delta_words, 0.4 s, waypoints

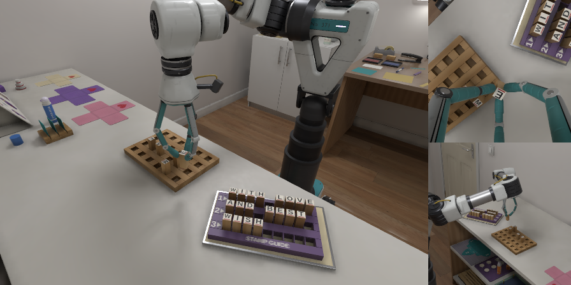R -74 358 486, 0 100 0, -39 0 -92, 17, tips 0 -14 199, 13 7 200, -14 7 200. Base. Camera 477, 0 56 83, 100 0 0

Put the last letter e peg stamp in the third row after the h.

R right 71 up 1 near 61 tipnear 1 cw 34 close 14t500503499i492497498m507498498 B500500500
